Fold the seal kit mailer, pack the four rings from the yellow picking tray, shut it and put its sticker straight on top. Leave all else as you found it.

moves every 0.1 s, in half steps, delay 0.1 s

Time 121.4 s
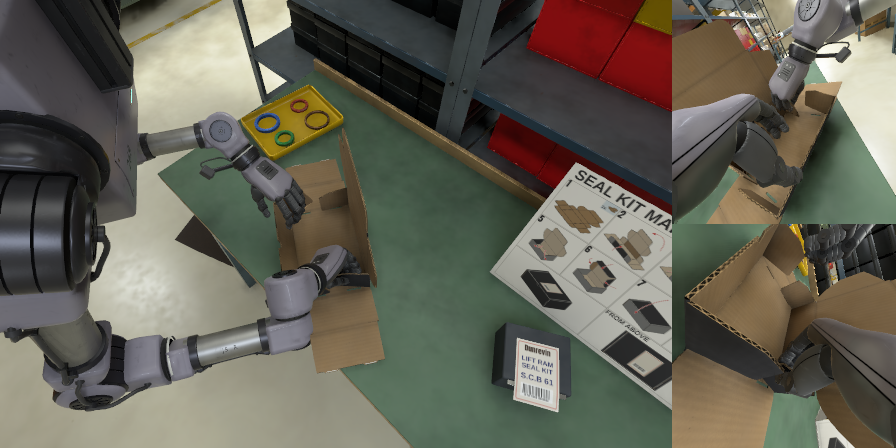C559 R489697336550586498506499600000t514540623i521552625m505552624r489552620l471550610e396645279 L452682368506597477412516545055t515488625i524417625m505418625r486417622l464417610e350636385

L510552500
L528542504
L534522505
L530504504
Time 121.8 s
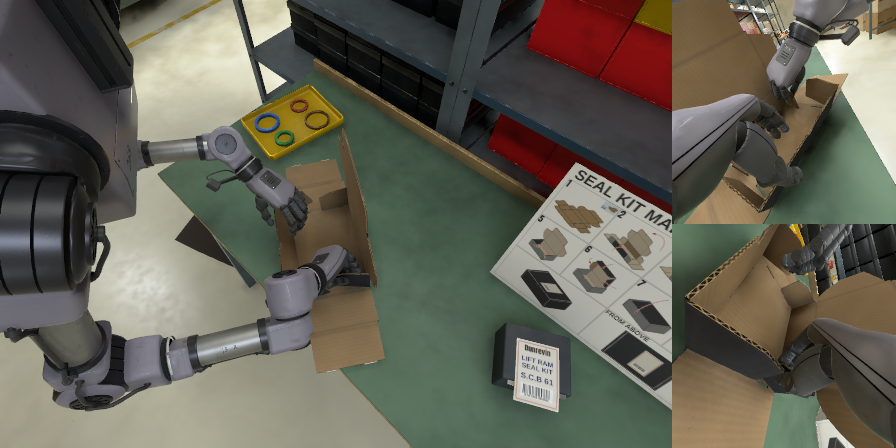C559 R489697336550586498506499600000t514540623i521552625m505552624r489552620l471550610e396645279 L456691368507597476412517544056t515488625i524417625m505418625r486417622l464417610e355639385

L514486501
L494466499t500500499
L482450496
L486444497
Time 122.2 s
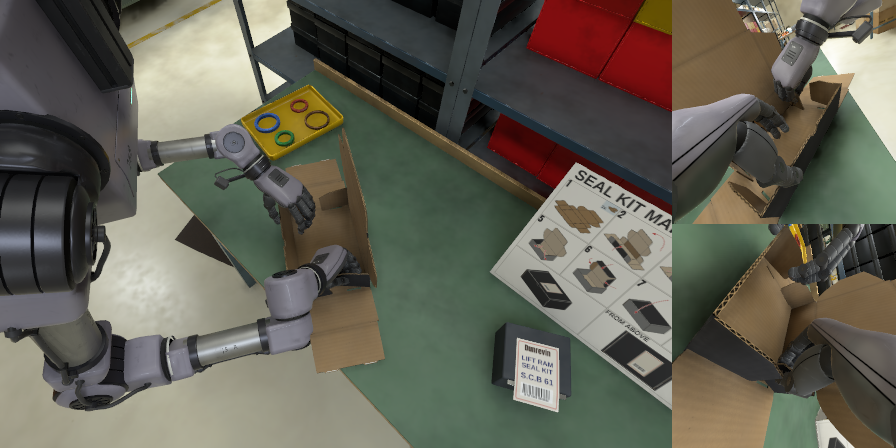C559 R489697336550586498506499600000t514540623i521552625m505552624r489552620l471550610e396645279 L457687368507597476412517544056t515488624i524417625m505418625r486417622l464417610e355638385

L494448511498504498500t500497500i500503500m500503500r500503500l501503500
L501462535493514492500t500492500i500504500m500502500
L508476559490522488500t500498501i500501500m500501500r500501500l500501500
L515490573489526485500t500496500i500502500m500501500r500501500l500501500
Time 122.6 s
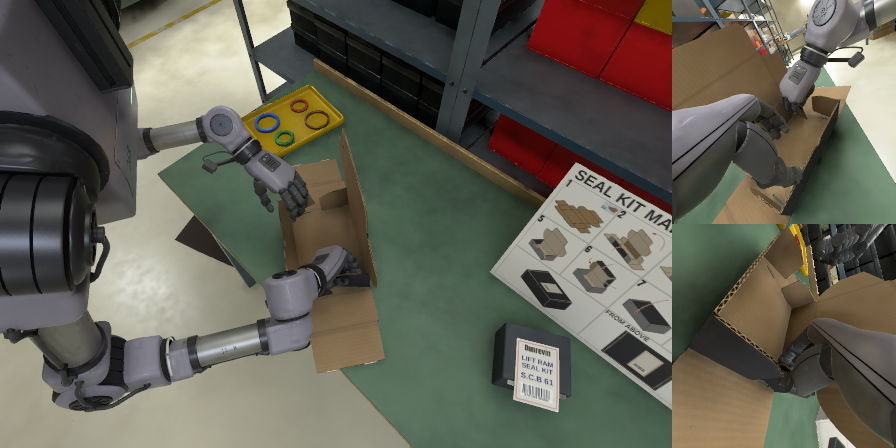C559 R489697336550586498506499600000t513540623i521552625m505552624r489552620l471550610e396645279 L456676373509596473416522549049t515484624i523420625m505420625r486420622l465420610e355639403

L518498578489528485500t500502500i500501500
L521500582489528483500i500501500
L521498582489528483500
L523498583489528483500
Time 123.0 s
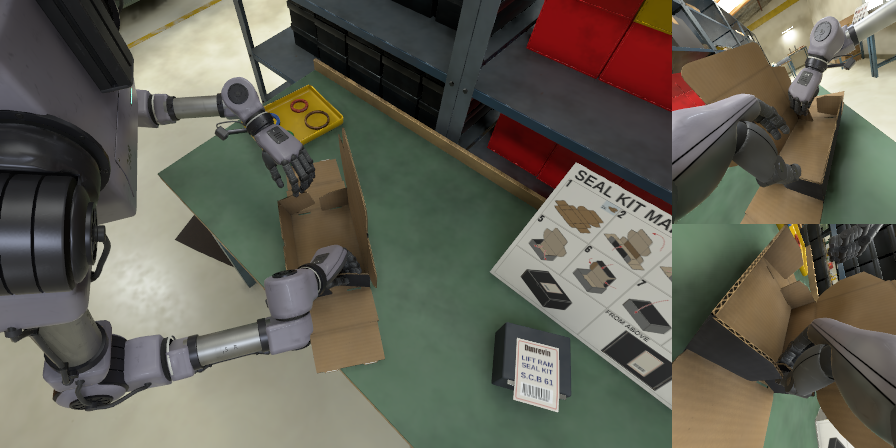C559 R489697336550586498506499600000t513540623i521552625m505552624r489552620l471550610e396645279 L460675387513592464429534562049t515484624i523421625m505421625r486420622l465420610e360639423

L524498581489528485500
L522500580489528485500
L522500580489528483500
L522498580489528483500
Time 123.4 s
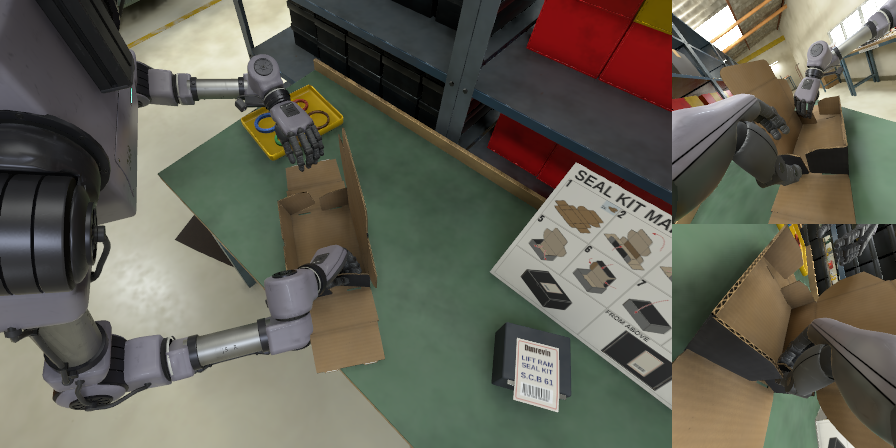C559 R489697336550586498506499600000t513540623i521552625m505552624r489552620l471550610e396645279 L464674405514587453448547571049t515485624i523421625m505421625r486420622l465420610e371637437

L522498578489528485500
L522500578489530485500
L520516568491526486500
L516542550492522488500
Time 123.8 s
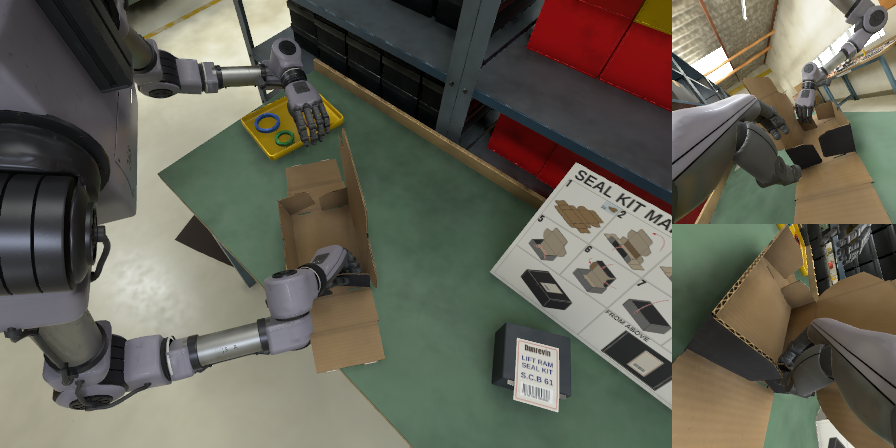C559 R489697336550586498506499600000t513540623i521552625m505552624r489552620l471550610e396645279 L470674425514579441474561575049t515485624i523421625m505421625r486420622l465420610e392638444

L509568526495516493500
L504582509498510498500
L500580500500508498500
L501566496500506498500
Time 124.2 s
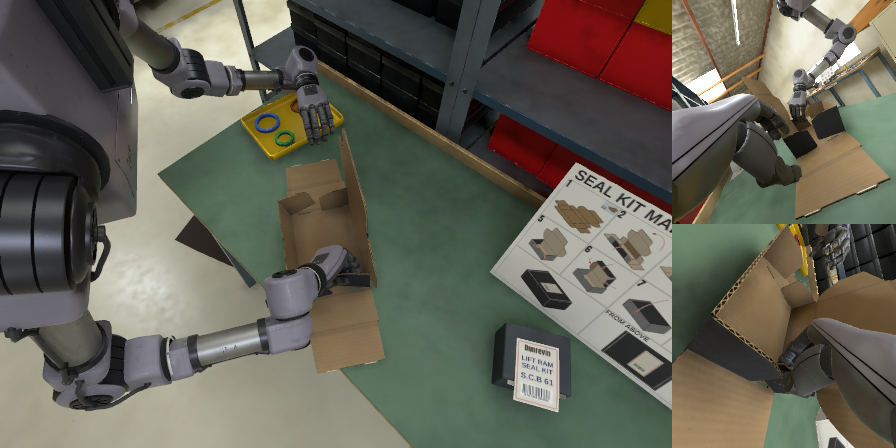C559 R489697336550586498506499600000t513540623i521552625m505552624r489552620l471550610e396645279 L471688430512576436485565574049t515485624i523421625m505421625r486420622l465420610e406639442

L500546498
hold
L500504500
hold
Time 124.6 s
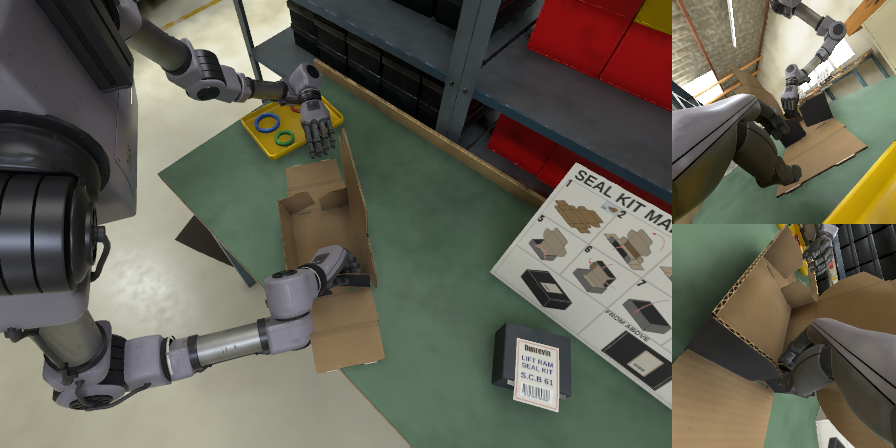C559 R489697336550586498506499600000t513540623i521552625m505552624r489552620l471550610e396645279 L471696430511576436487565574049t515485624i523421625m505421625r486420622l465420610e411639441

hold
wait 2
L502500500
hold
hold
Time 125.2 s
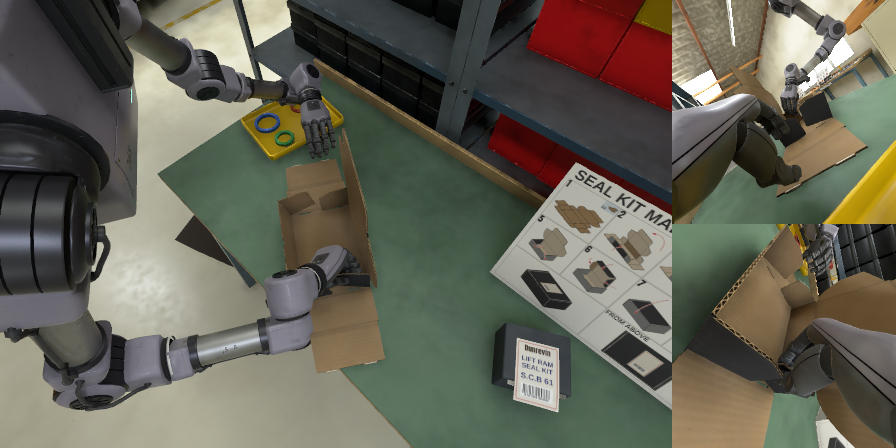C559 R489697336550586498506499600000t513540623i521552625m505552624r489552620l471550610e396645279 L471696430511576436487565575049t515485624i523421625m505421625r486420622l465420610e411639441

hold
L503516497
L506530493
L504530493
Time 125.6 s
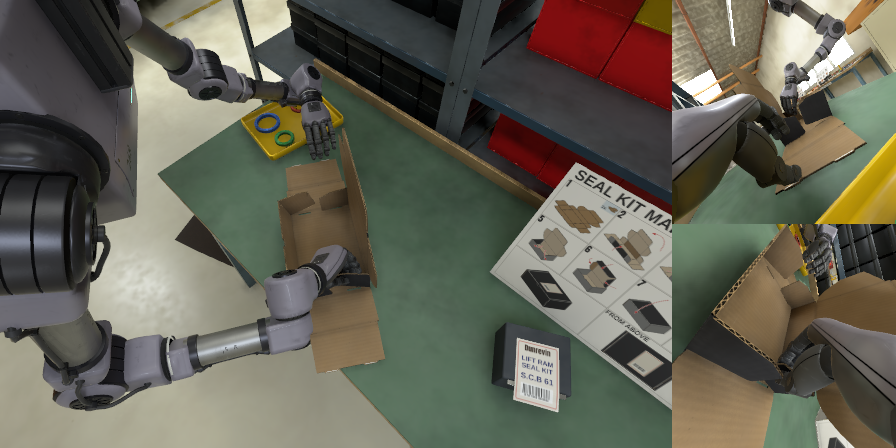C559 R489697336550586498506499600000t513540623i521552625m505552624r489552620l471550610e396645279 L472699429511576436487565575049t515485624i523421625m505421625r486420622l465420610e414638441

L501522494
L502512490
L504504482
L503504476t499504501
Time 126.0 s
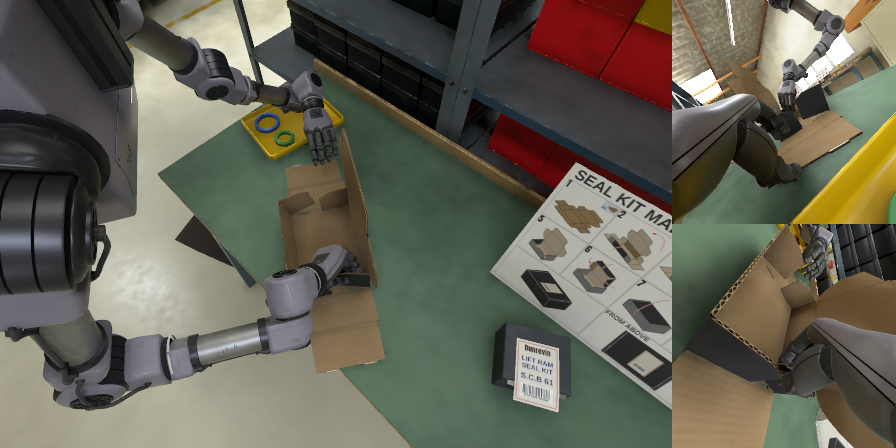C559 R489697336550586498506499600000t513540623i521552625m505552624r489552620l471550610e396645279 L473701427511576436487565575048t516483624i523421625m505421625r486420622l465420610e416638439

L503504476
L501502476
L500498480
L500496482t498499500
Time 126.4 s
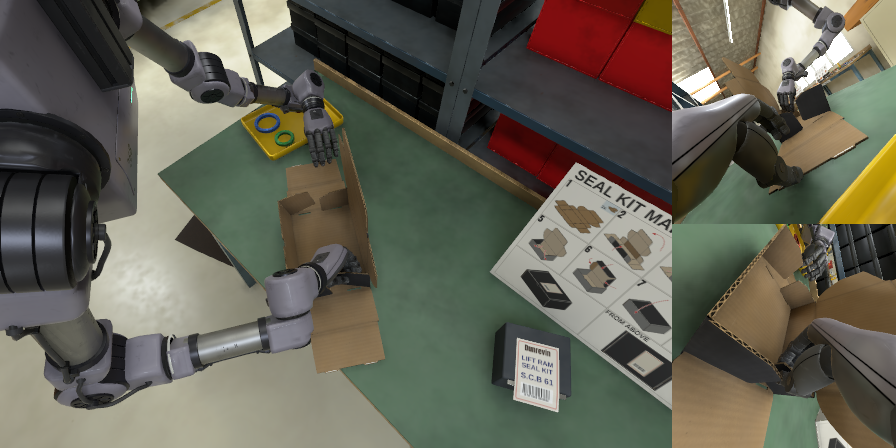C559 R490697337550586498506499600000t514540623i521552625m505552624r489552620l471549610e396645279 L473700426511577437486564576053t516489625i523421625m505421625r486420622l465420610e414639439

L501494486
L501492488t499494500
L503488488498502500500t500491500
L503488488502502500500t501488500
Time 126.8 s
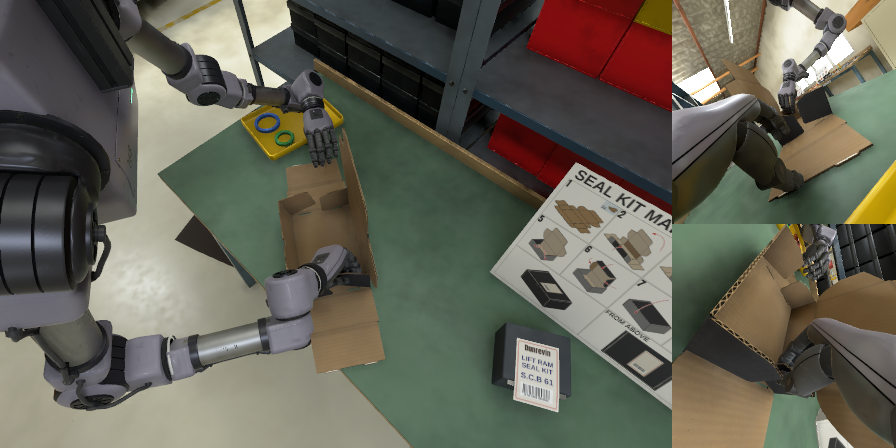C559 R490697336550586498506499600000t513540623i521552625m505552624r489552620l471550610e396645279 L473699425511577437486564576059t514495624i523421625m505421625r486420622l465420610e412640438

L503488488506500501500t501486500
L501486484510500502500t501485499
L503480478512500501500t502483499
L503478474514500501500t502482499
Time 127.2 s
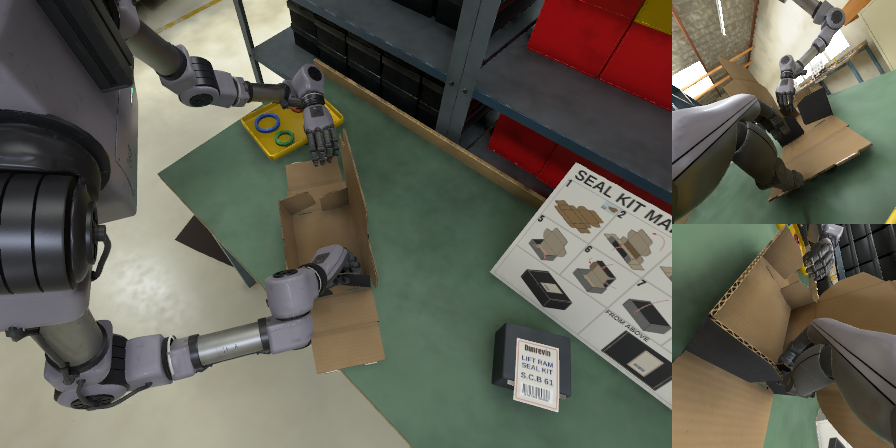C559 R490697336550586498506499600000t513540623i521552625m505552624r489552620l471550610e396645279 L473695423509582443486558580053t514488624i523421625m505421625r486420622l465420610e407641438

L500480480514500503500t501498500
L501480484514500503500t500506501
L502480480516500503500
L503482478516500503500t500505500
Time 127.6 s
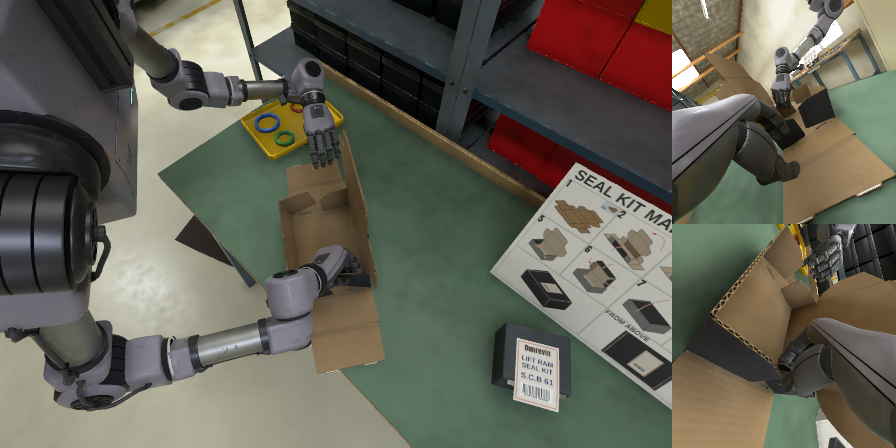C559 R490697336550586498506499600000t513540623i521552625m505552624r489552620l471550610e396645279 L474691419508588453485548587046t515482624i523421625m505421625r486420622l465420610e401642437

L502482480514500503500
L503490488508500502500
hold
hold
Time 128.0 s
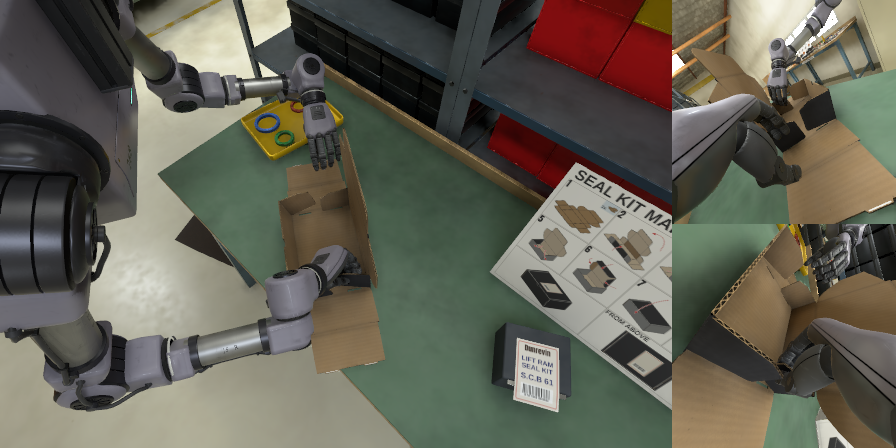C559 R490697336550586498506499600000t513540623i521552625m505552624r489552620l471550610e396645279 L474689416506592461484540590049t515485624i523421625m505421625r486420622l465420610e398643436

hold
L494504527484500497500
L491510553471500494500
L491514561467500493500
L495518550468500495500
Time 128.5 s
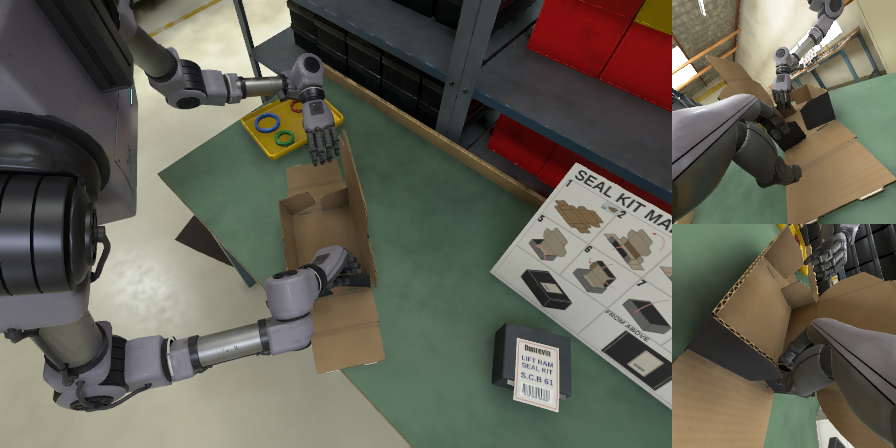C559 R490697336550586498506499600000t513540623i521552625m505552624r489552620l471550610e396645279 L473690423509585448486553584049t515485624i523421625m505421625r486420622l465420610e403641440

L496528536478500497500
L497536524488500497500
L498524508
L500510500
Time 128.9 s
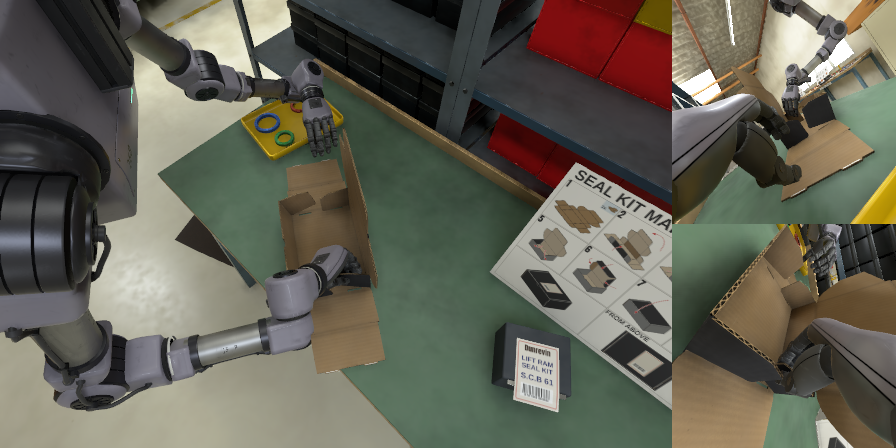C559 R490697336550586498506499600000t513540623i521552625m505552624r489552620l471550610e396645279 L473695429511576436487565575049t515485624i523421625m505421625r486420622l465420610e411639441

hold
L500500500500500500500
hold
hold
L498516498
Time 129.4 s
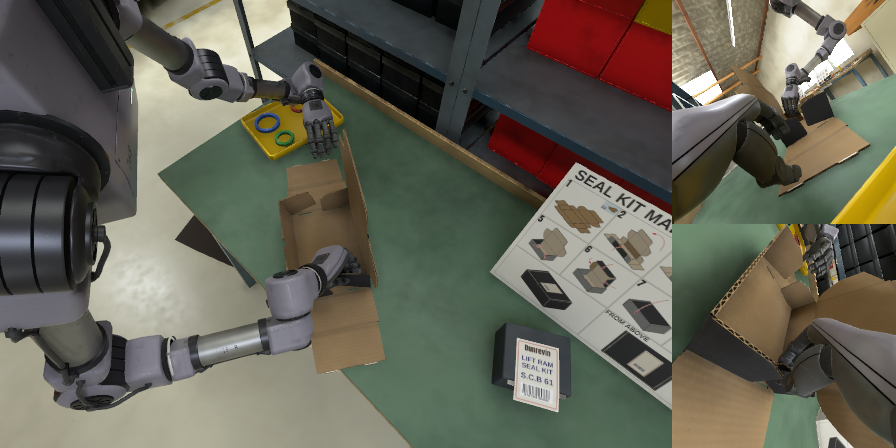C559 R490697336550586498506499600000t513540623i521552625m505552624r489552620l471550610e396645279 L473696430511576436487565575049t515485624i523421625m505421625r486420622l465420610e413638441

L499532496
L501532494
L501522494
L502510490
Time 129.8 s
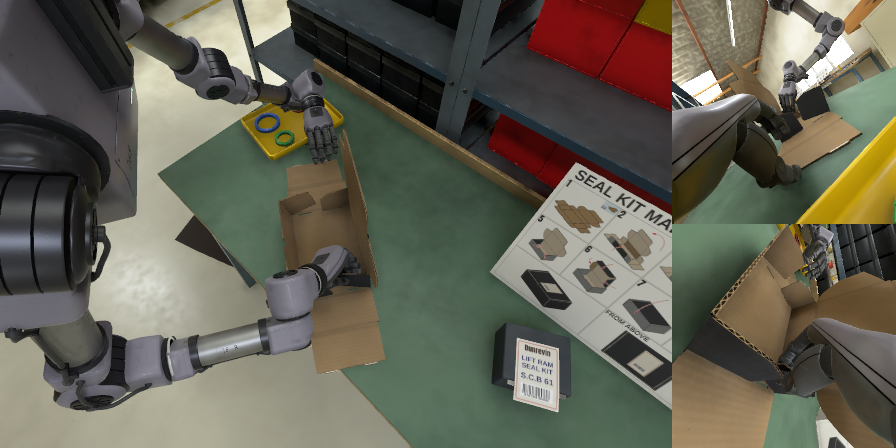C559 R490697336550586498506499600000t513540623i521552625m505552624r489552620l471550610e396645279 L473701429511576435487566574049t515485624i523421625m505421625r486420622l465420610e417638440

L502504480
L502504474t499504501
L502504474
L501502476
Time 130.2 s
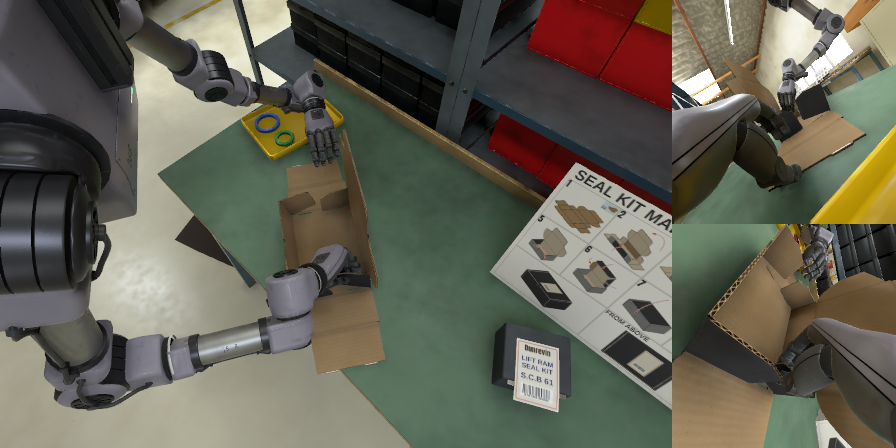C559 R490697337550586498506499600000t513540623i521552625m505552624r489551620l471549610e396645279 L473701426511577437487564576051t516487624i523421625m505421625r486420622l465420610e415639439

L501500478
L500498482
L499496484t499496500
L499492485t499493500
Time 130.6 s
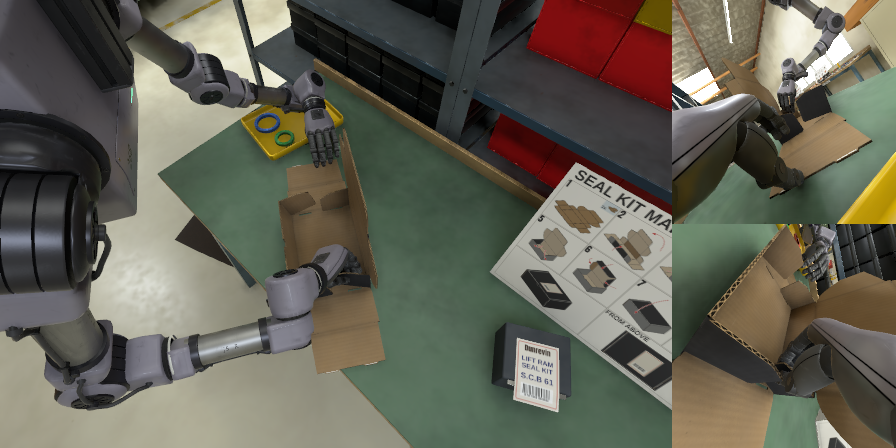C559 R490697337550586498506499600000t513540623i521552625m505552624r489552620l471549610e396645279 L473700425511577437487564576057t515493625i523421625m505421625r486420622l465420610e413640438

L501490488498500500500t499490500
L503490488502500500500t500487500
L503488486504500501500t501485500
L502484482508502502500t501483499
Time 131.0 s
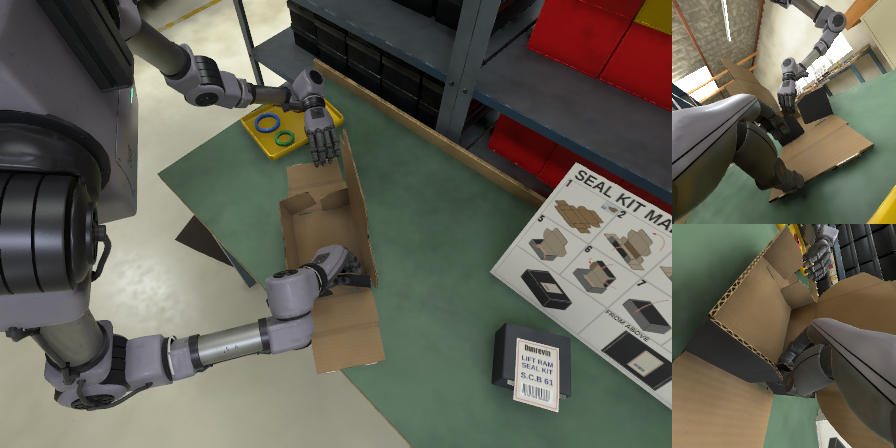C559 R490697336550586498506499600000t513540623i521552625m505552624r489552620l471550610e396645279 L474697424510579439486561578059t513495625i523421625m505421625r486420622l465420610e409641438

L503480476514502503500t502482499
L503480474514500503500t502480499
L500480482514500501500t501500500
L501480486516500501500t500506501
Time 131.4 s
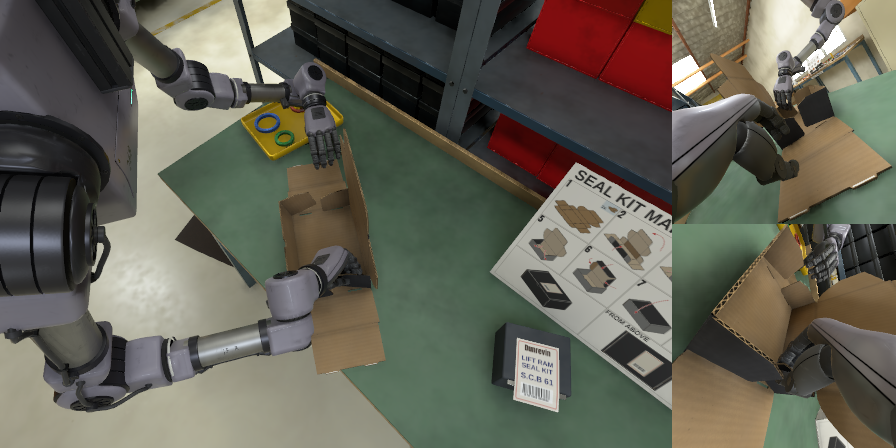C559 R490697336550586498506499600000t513541623i521552625m505552624r489552620l471550610e396645279 L474693420508586449486552584041t515477624i523421625m505421625r486420622l465420610e403642437

L502480482516500503500t500508501
L502480480514500503500
L502484482514500503500t500503500
L501490488
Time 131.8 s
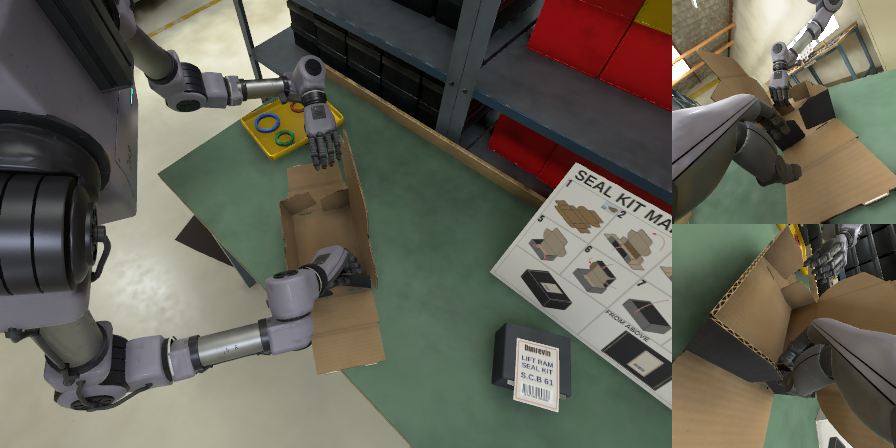C559 R490697336550586498506499600000t513540623i521552625m505552624r489552620l471550610e396645279 L475689416506591460485541590049t515485625i523421625m505421625r486420622l465420610e399643436

L499496496502500500500
hold
hold
hold
L497506526484500497500
